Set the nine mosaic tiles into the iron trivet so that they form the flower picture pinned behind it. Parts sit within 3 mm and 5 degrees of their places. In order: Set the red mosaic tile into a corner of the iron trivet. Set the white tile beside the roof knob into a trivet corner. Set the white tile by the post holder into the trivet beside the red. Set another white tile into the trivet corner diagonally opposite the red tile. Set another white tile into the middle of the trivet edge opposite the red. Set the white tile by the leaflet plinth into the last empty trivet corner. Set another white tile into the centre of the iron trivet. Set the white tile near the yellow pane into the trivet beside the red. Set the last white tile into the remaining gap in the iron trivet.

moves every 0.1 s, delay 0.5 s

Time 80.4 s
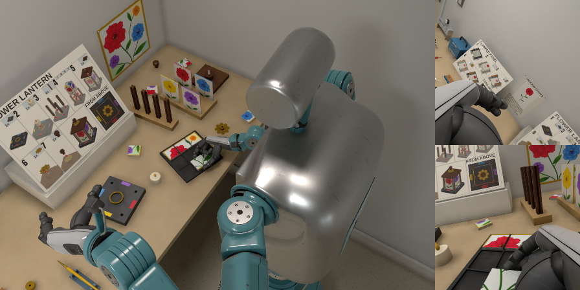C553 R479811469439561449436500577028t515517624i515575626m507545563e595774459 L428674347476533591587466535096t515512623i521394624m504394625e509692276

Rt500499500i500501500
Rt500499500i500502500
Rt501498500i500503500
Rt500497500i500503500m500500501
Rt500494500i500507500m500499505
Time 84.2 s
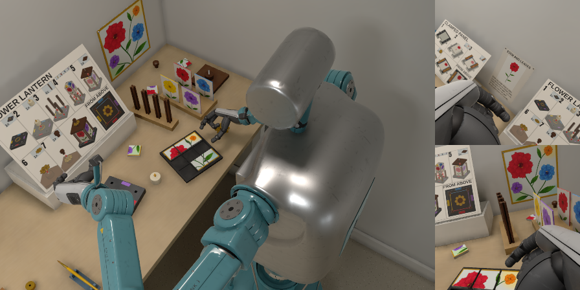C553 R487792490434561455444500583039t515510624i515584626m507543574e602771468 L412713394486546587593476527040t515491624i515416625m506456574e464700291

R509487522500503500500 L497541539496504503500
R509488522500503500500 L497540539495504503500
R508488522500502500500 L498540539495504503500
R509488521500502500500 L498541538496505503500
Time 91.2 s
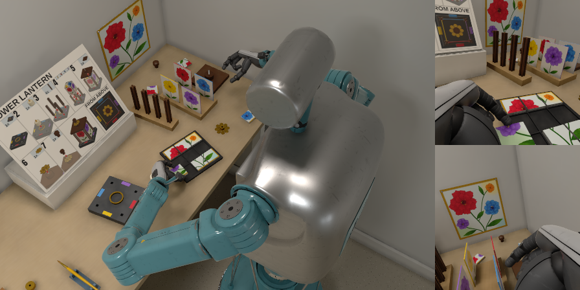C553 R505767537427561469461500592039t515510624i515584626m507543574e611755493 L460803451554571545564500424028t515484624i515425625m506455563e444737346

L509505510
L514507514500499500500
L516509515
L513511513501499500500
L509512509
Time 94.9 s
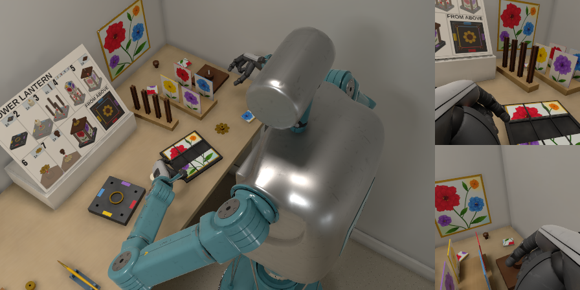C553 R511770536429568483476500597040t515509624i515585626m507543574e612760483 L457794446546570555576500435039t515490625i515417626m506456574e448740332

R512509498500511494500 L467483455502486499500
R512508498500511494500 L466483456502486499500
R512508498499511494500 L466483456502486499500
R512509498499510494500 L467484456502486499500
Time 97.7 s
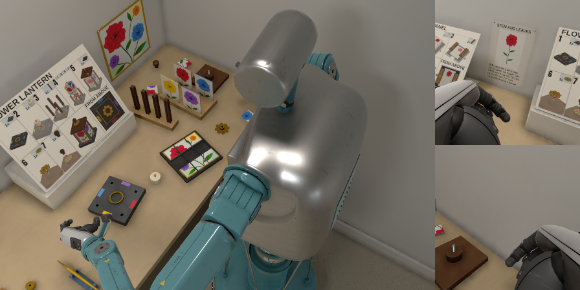C553 R508784557450586512522500597040t515509624i515585626m507543574e587770496 L398767389489562578599500513039t515490625i515417626m506456574e467702307

B512490509
hold
hold
hold
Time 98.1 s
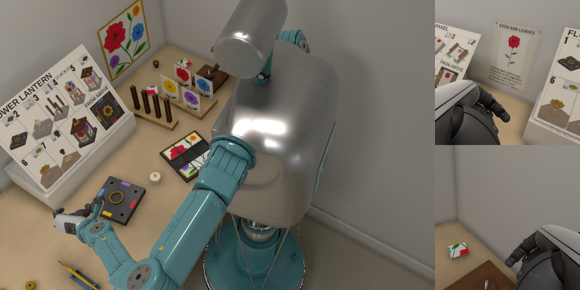C553 R487784573449586508515500599040t515509624i515585626m507543574e570770519 L391767397483562577598500521039t515490625i515417626m506456574e466702321

hold
R499501501
hold
hold
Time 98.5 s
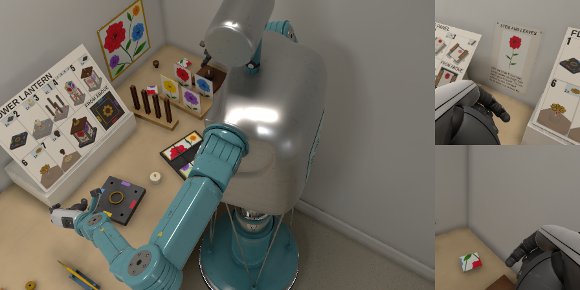C553 R482784577449586507512500599040t515509624i515585626m507543574e567770523 L389767399482562577597500523039t515490625i515417626m506456574e466702324

hold
hold
R497502503500503498500
R493503507499507497500
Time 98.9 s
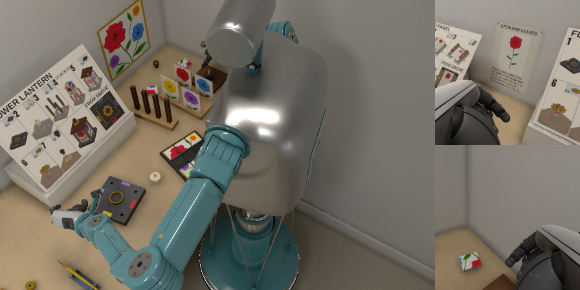C553 R482784577449586507512500599040t515509624i515585626m507543574e567770523 L389767399482562577597500523039t515490625i515417626m506456574e466702324

R488506511499511495500
R483508515498515493500
R479509520497519491500
R475511524495522489500
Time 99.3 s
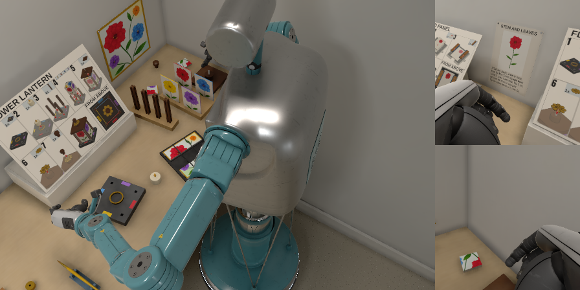C553 R482784577450586507513500599040t515509624i515585626m507543574e565771524 L389767399482562577597500523039t515490625i515417626m506456574e466702324

R473512526494524489500
R474511525494524490500e435484518
R478509522495521491500e445480517
R482508519495517493500
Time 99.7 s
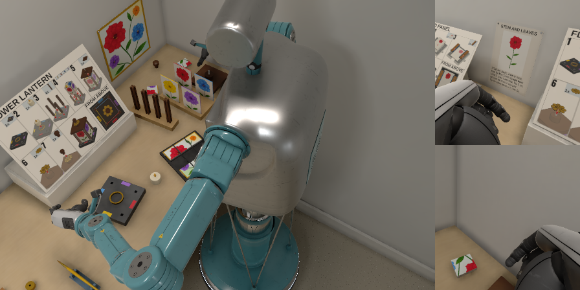C553 R476787583459590513531500595040t515509624i515585626m507543574e547774527 L389767399482562577597500523039t515490625i515417626m506456574e466702324

R487506513496512496500
R491504509497508497500
R495503505498505498500
R498501503
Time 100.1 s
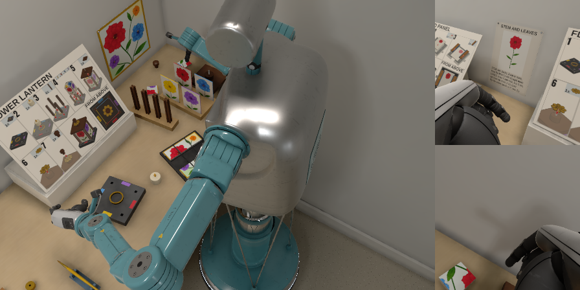C553 R466792593479596516562500578040t515509624i515585626m507543574e519768534 L389767399482562577597500523039t515490625i515417626m506456574e466702324

hold
R500500501500500500500
hold
hold
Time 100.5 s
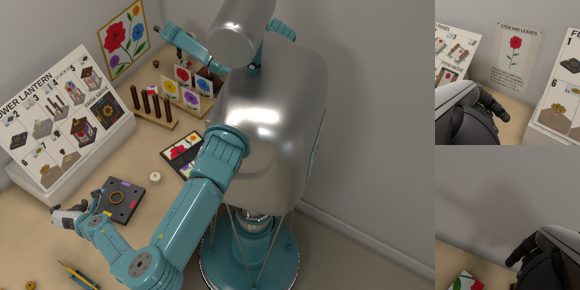C553 R461795599489599513575500566040t515509624i515585626m507543574e508762537 L389767399482562577597500523039t515490625i515417626m506456574e466702324

R498506502
R496514505
R494522508
R493527510
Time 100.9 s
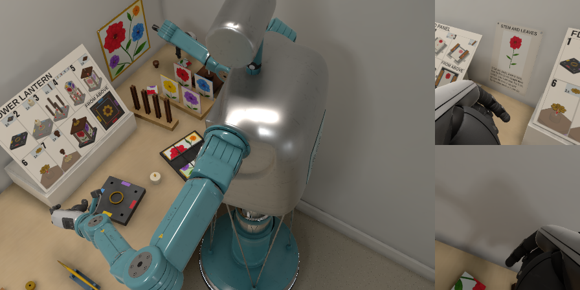C553 R460795599489599513575500566040t515509624i515585626m507543574e507761537 L389767399482562577597500523039t515490625i515417626m506456574e466702324

R494528509
R495526507
R497521504501500501500
R499515501
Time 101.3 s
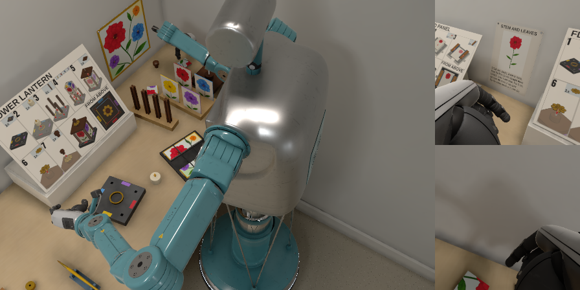C553 R459800601489599513575500566040t515509624i515585626m507543574e506760538 L389767399482562577597500523039t515490625i515417626m506456574e466702324

R500509500
R500505500
R499503500
R500502500
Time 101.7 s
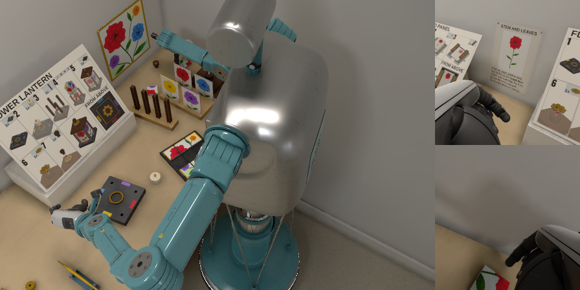C553 R457810604489599513575500566040t515509624i515585626m507543574e502758539 L389767399482562577597500523039t515490625i515417626m506456574e466702324

hold
hold
R500502500500500500500t501505500i501496500
hold
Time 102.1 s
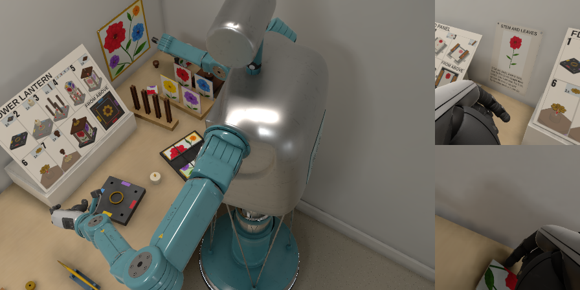C553 R457814604488598514575500566040t515509624i515585626m507543574e502757539 L389767399482562577597500523039t515490625i515417626m506456574e466702324

hold
Rt500504500i500496500
Rt500504500i500496500
Ri500495500
Rt500504500i500495500
Rt500504500i500495500
Rt500504500i500495500
R501501500t500504500i500494500
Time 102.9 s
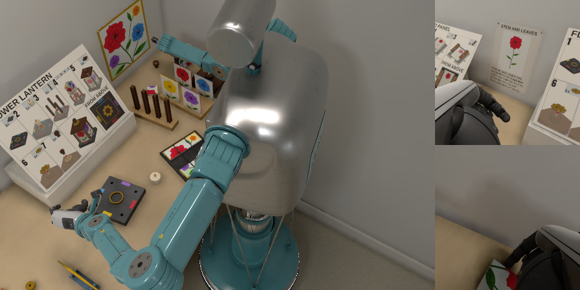C553 R456814604488598514575500566033t515514624i515579626m507543574e502757539 L389767398482562577597500523039t515490625i515417626m506456574e466702324

R500494500t500505500i500498500
R499485501t500502500i500496499
R496473502t501506499i501493498m500500498
R494462503500499500500t501507499i501491498m500500497
R491451502500496499500t501509499m500500497
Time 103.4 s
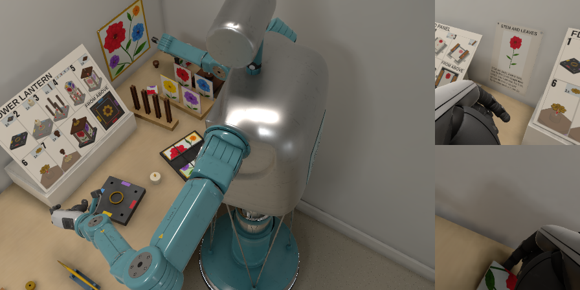C553 R456814604488598514575500566029t515516625i515576626m507543574e502758539 L389767399482562577597500523039t515490625i515417626m506456574e466702324

R489444498500493499500m500500497
R488445489500486500500m500500497e503498506
R488451479499478500500m500500497
R491463471499471499500
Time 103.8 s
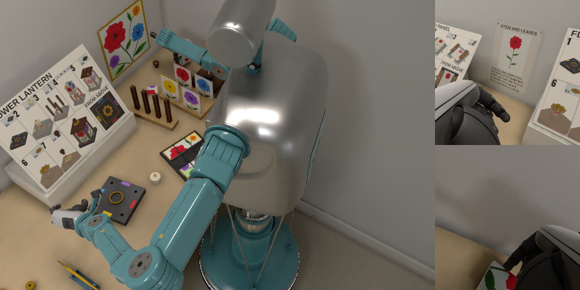C553 R455803605488598513575500566028t515516624i515574625m507543573e502757539 L389767399482562577597500523039t515490625i515417626m506456574e466702324

R493473465500468499500m500500497
R495481461500467500500
R497486459499466500500
R498490458499466500500t500509499m500500497
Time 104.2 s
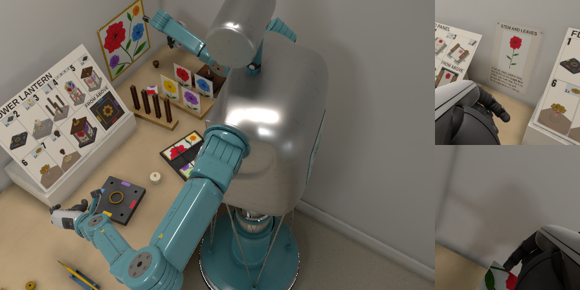C553 R450780601485598511559500581028t515516625i515574625m507544569e503756541 L389767399482562577597500523039t515490625i515417626m506456574e466702324

R499493458499466500500e523510499
R500495458500466500500
R501496457500466499500m500501499
R502497456499466499500
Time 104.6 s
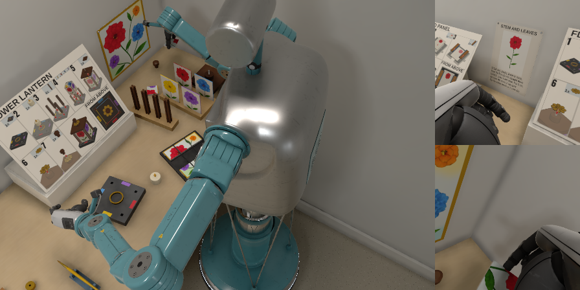C553 R448769582482598502508500600028t515516625i515574625m507544566e511762539 L389767399482562577597500523039t515490625i515417626m506456574e466702324

R502498456499466500500
R502500455499466500500
R503501455499466500500
R504501454499466500500
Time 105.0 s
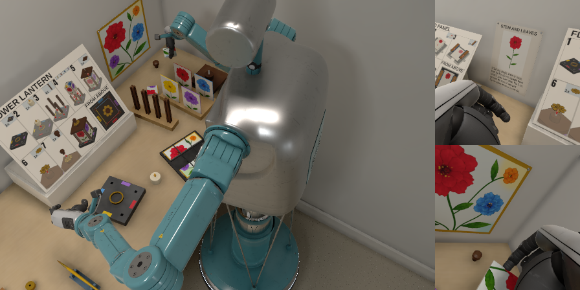C553 R448767563484599494459499591028t515516624i515575625m507544563e521766539 L389767399482562577597500523039t515490625i515417626m506456574e466702324

R504502454499467500500
R505503454499467499500
R506504453499467499500
R506505452498467500500
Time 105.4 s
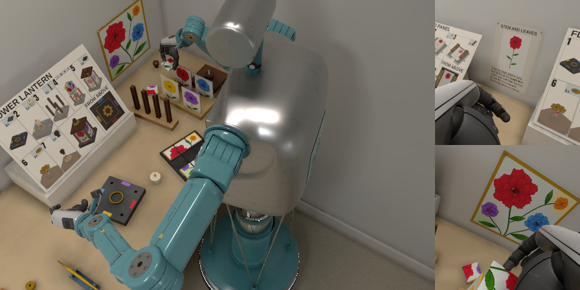C553 R449766546489599488424499565029t515516624i515575625m507545563e527768538 L389767399482562577597500523039t515490625i515417626m506456574e466702324

R507507452498467500500
R509509452499468500500
R510511452499468500500
R512515451499469499500
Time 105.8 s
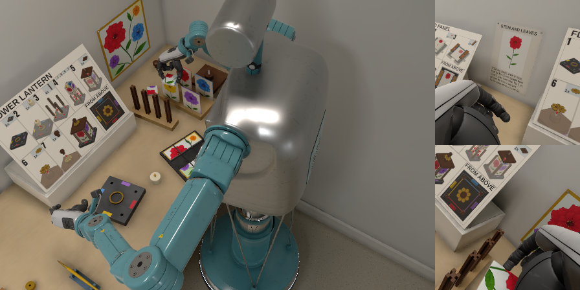C553 R452767526497599485402500521029t515516624i515575625m507545563e530769538 L389767399482562577597500523039t515490625i515417626m506456574e466702324

R513521452499471499500
R516531456499476500500
R517539462499481500500
R515541473499488500500
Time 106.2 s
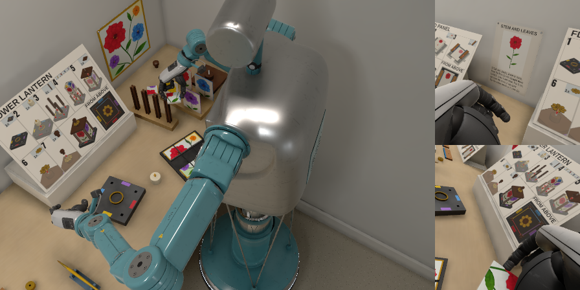C553 R457771505504599485404500473029t515516624i515575625m507545563e530769537 L389767399482562577597500523039t515490625i515417626m506456574e466702324

R512538485499494500500
R508530493e519504493
R505521496
R502512498
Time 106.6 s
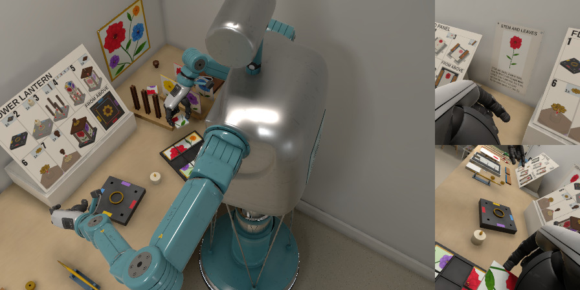C553 R464786485510599488422500438029t515516624i515575625m507545563e533771534 L389767399482562577597500523039t515490625i515417626m506456574e466702324

R501506500
R501503500
hold
hold
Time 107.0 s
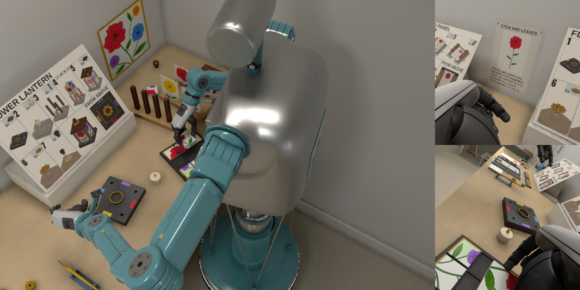C553 R467797482511599487424500435029t515516624i515575625m507545563e541773531 L389767399482562577597500523039t515490625i515417626m506456574e466702324

hold
R501505497500500499500
R502511495
R503517492501501499500
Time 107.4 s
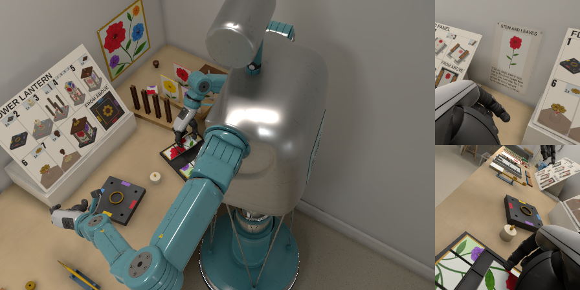C553 R468798482511599487424500436029t515516624i515575625m507545563e543773531 L389767399482562577597500523039t515490625i515417626m506456574e466702324

R503520491502501499500
R503520493
R502517496
R501512498
R501507499500500499500
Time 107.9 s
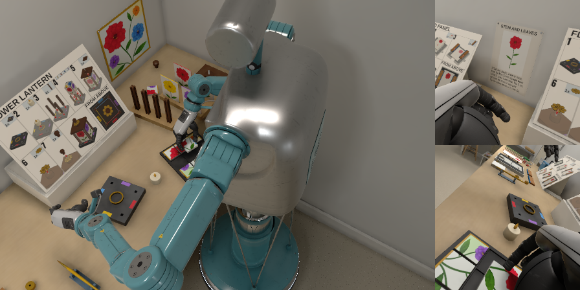C553 R469803480512599488423501436029t515516624i515575625m507545563e544773529 L389767399482562577597500523039t515490625i515417626m506456574e466702324

R500504500
hold
hold
R500500500
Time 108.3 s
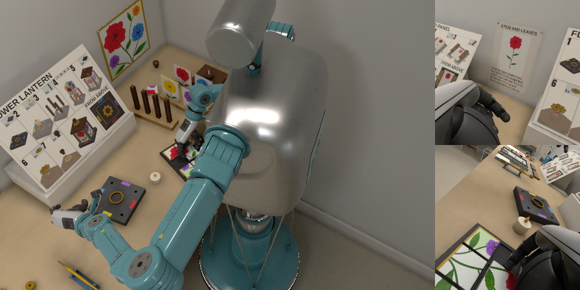C553 R470810478513599489423503436029t515516624i515575625m507545563e546774527 L389767399482562577597500523039t515490625i515417626m506456574e466702324

hold
hold
Rt501505500i500496500
Rt500499500i500499500
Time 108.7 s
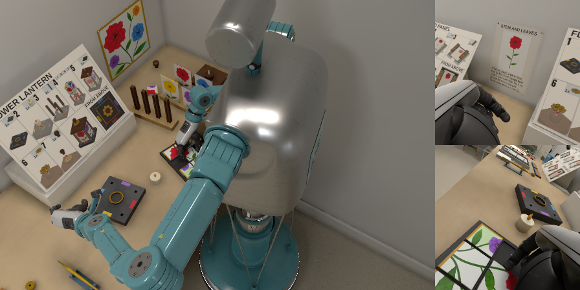C553 R470811478513598489423503436029t515516624i515575625m507545563e545774527 L389767399482562577597500523039t515490625i515417626m506456574e466702324

Ri500501500
Rt500498500i500502500
Rt500498500i500502500
Rt500497500i500503500
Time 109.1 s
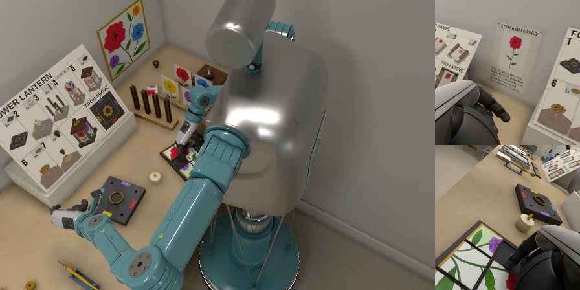C553 R470811478513598489423503436029t515516625i515575625m507545563e546774527 L389767399482562577597500523039t515490625i515417626m506456574e466702324

Rt500496500i500506500m500499504
Rm500500506
Ri500504500m500500506
Rm500500506
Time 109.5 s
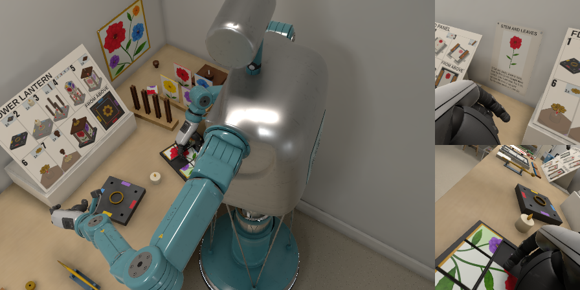C553 R470811478513598489423503436032t515514625i515577625m507545563e546774527 L389767399482562577597500523039t515490625i515417626m506456574e466702324

Rm500499505
hold
Rm500500502
hold
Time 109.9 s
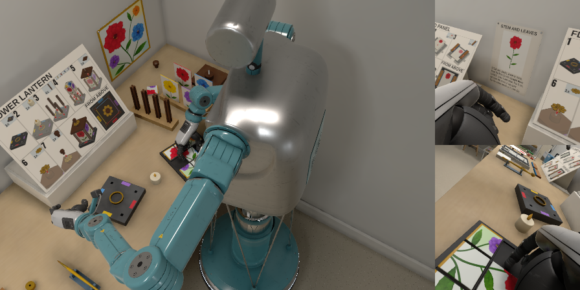C553 R470811478513598489423503436038t515510625i515582625m507544568e546774527 L389767399482562577597500523039t515490625i515417626m506456574e466702324

hold
R500493500t500499500i500501500
R500485500
R500475500i500501500
R500466501i500501500
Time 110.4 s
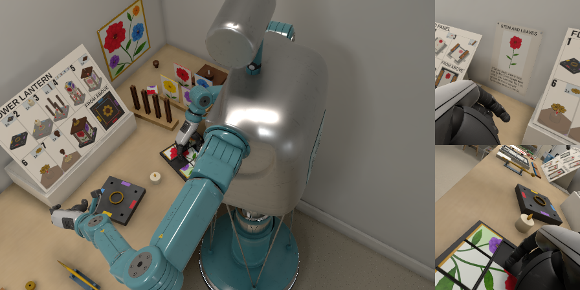C553 R470811478513598489423503436039t515510625i515583625m507543574e546774527 L389767399482562577597500523039t515490625i515417626m506456574e466702324

R498457503500501500500e484500501
R496450507e477499501
R493449514499502499500
R490453522499503499500
R485461532498505499500
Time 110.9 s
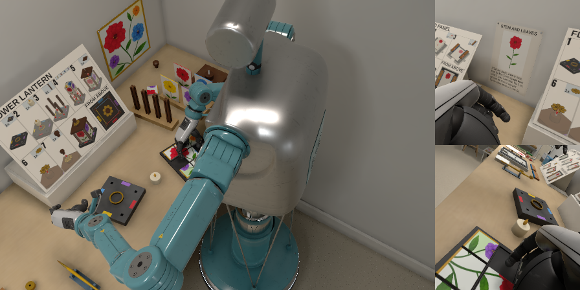C553 R470801478513599489423503436040t515509625i515584625m507544574e543774528 L389767399482562577597500523039t515490625i515417626m506456574e466702324

R481469540498506498500e478484530
R479477545497507498500e484481534
R478483548497508499500e490484526
R478489549497508499500
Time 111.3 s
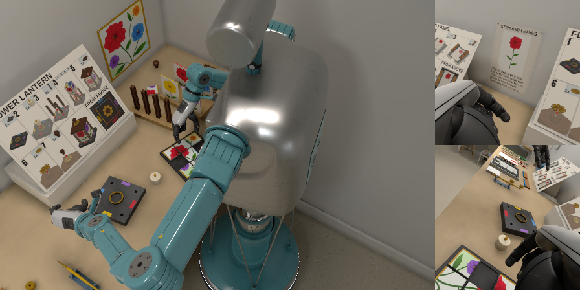C553 R467780484513598488421503439040t515509625i515584625m507544574e532772531 L389767399482562577597500523039t515490625i515417626m506456574e466702324

R477492550498508499500
R477495550497508499500
R477497551497508499500
R477499551498508499500
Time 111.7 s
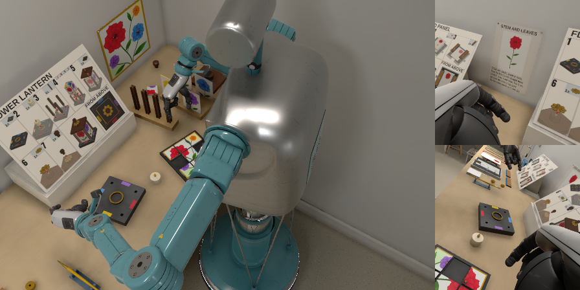C553 R459770500514598483416502446040t515509625i515584625m507544574e524765542 L389767399482562577597500523039t515490625i515417626m506456574e466702324

R477500551498508500500
R477502550497508500500
R478505550498508500500
R478507550498508500500
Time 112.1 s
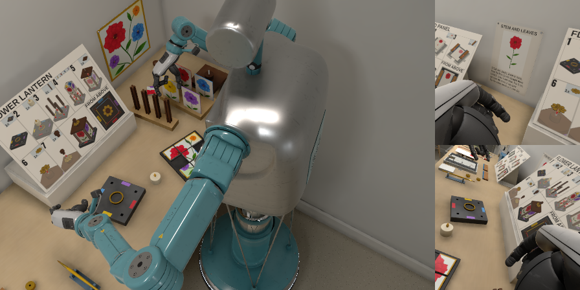C553 R449766521513596477410501456040t515509625i515584625m507544574e521760549 L389767399482562577597500523039t515490625i515417626m506456574e466702324

R477510549498508500500
R478516548498508500500
R479523545498508500500
R483533537499506500500
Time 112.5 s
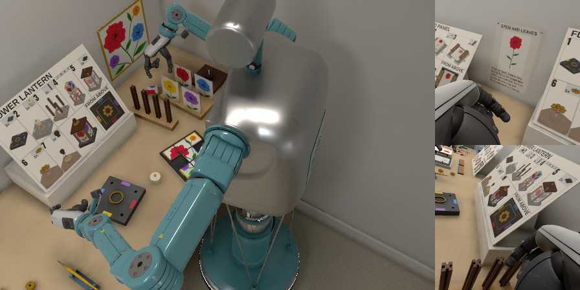C553 R439767543511595470406501467040t515509625i515584625m507544574e516753555 L389767399482562577597500523039t515490625i515417626m506456574e466702324

R487542527500504500500
R493543515501503500500
R497538505
R499530501
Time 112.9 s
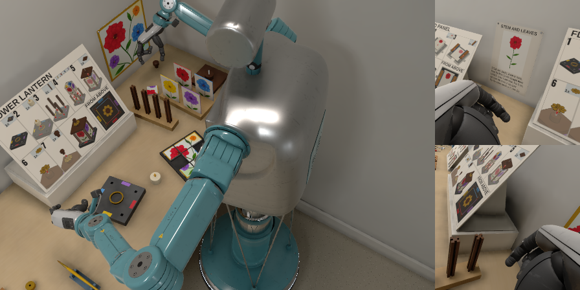C553 R429772564508593465402500478040t515509625i515584625m507544574e508745558 L389767399482562577597500523039t515490625i515417626m506456574e466702324

R499521500
R499512500
R500506500
R500503500500500500500
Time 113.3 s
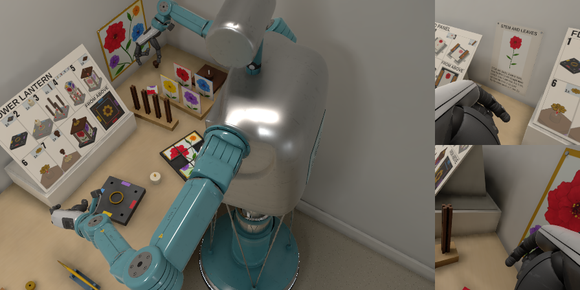C553 R424790574506593463401500484040t515509625i515584625m507544574e501741556 L389767399482562577597500523039t515490625i515417626m506456574e466702324

hold
hold
R500504496
R501511490
